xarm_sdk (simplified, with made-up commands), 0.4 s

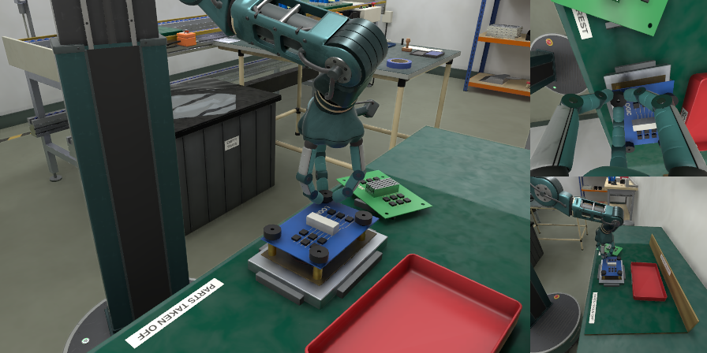R 433 224 84, 1 0 -100, 95 -30 1, 19, tips 0 -18 152, 16 9 152, -16 9 152. Base. Camera 944 -140 428, -80 40 -46, 45 90 0
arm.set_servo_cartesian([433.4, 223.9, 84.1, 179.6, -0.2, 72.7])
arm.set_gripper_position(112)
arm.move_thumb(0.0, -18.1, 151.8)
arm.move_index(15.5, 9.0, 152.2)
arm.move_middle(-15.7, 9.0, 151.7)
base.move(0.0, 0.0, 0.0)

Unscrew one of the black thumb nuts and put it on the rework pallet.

arm.set_servo_cartesian([433.0, 223.9, 84.0, 179.9, -0.1, 121.9])
arm.set_gripper_position(25)
arm.move_thumb(0.0, -8.1, 147.8)
arm.move_index(2.6, 1.0, 145.2)
arm.move_middle(-4.7, 2.0, 145.7)
